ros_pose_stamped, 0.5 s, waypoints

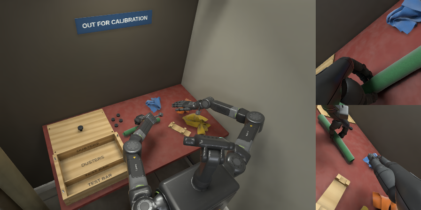R 546 -372 972, 12 7 -99, 86 49 14, 30, tips 56 103 75, 27 144 97, 4 154 102, -17 145 97, -40 123 85. L 649 -87 877, 5 0 -100, -100 -7 -5, 22, tips 15 -26 125, 25 -63 126, 7 -63 126, -10 -43 56, -22 -42 51. Base. Camera -194 369 2026, 60 -40 -69, -49 -87 9
right_pose: {position: {x: 0.5464, y: -0.3719, z: 0.9723}, orientation: {x: 0.501, y: 0.863, z: 0.061, w: 0.036}}
right_gripper: {position: 0.0304}
right_thumb: {thumb_x: 0.0557, thumb_y: 0.1033, thumb_z: 0.0751}
right_index: {index_x: 0.0267, index_y: 0.1439, index_z: 0.0966}
right_middle: {middle_x: 0.0044, middle_y: 0.1535, middle_z: 0.1021}
right_ring: {ring_x: -0.0174, ring_y: 0.1447, ring_z: 0.0971}
right_little: {little_x: -0.0399, little_y: 0.1228, little_z: 0.0853}
left_pose: {position: {x: 0.6494, y: -0.0872, z: 0.8774}, orientation: {x: -0.730, y: 0.683, z: -0.018, w: 0.018}}
left_gripper: {position: 0.0217}
left_thumb: {thumb_x: 0.0153, thumb_y: -0.0260, thumb_z: 0.1252}
left_index: {index_x: 0.0246, index_y: -0.0627, index_z: 0.1257}
left_middle: {middle_x: 0.0068, middle_y: -0.0628, middle_z: 0.1263}
left_ring: {ring_x: -0.0101, ring_y: -0.0430, ring_z: 0.0559}
left_little: {little_x: -0.0219, little_y: -0.0419, little_z: 0.0509}
base: {forward: 0.0000, left: 0.0000, turn_left: 0.000}

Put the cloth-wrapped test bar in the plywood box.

right_pose: {position: {x: 0.5457, y: -0.3712, z: 0.9718}, orientation: {x: 0.501, y: 0.863, z: 0.061, w: 0.037}}
right_gripper: {position: 0.0315}
right_thumb: {thumb_x: 0.0555, thumb_y: 0.1035, thumb_z: 0.0745}
right_index: {index_x: 0.0264, index_y: 0.1434, index_z: 0.0963}
right_middle: {middle_x: 0.0045, middle_y: 0.1534, middle_z: 0.1022}
right_ring: {ring_x: -0.0173, ring_y: 0.1435, ring_z: 0.0983}
right_little: {little_x: -0.0399, little_y: 0.1223, little_z: 0.0849}
left_pose: {position: {x: 0.6494, y: -0.0872, z: 0.8934}, orientation: {x: -0.730, y: 0.683, z: -0.018, w: 0.018}}
left_gripper: {position: 0.0074}
left_thumb: {thumb_x: 0.0179, thumb_y: -0.0596, thumb_z: 0.1122}
left_index: {index_x: 0.0220, index_y: -0.0479, index_z: 0.1206}
left_middle: {middle_x: 0.0054, middle_y: -0.0453, middle_z: 0.1186}
left_ring: {ring_x: -0.0101, ring_y: -0.0427, ring_z: 0.0558}
left_little: {little_x: -0.0215, little_y: -0.0419, little_z: 0.0509}
base: {forward: -0.0001, left: -0.0001, turn_left: -0.001}
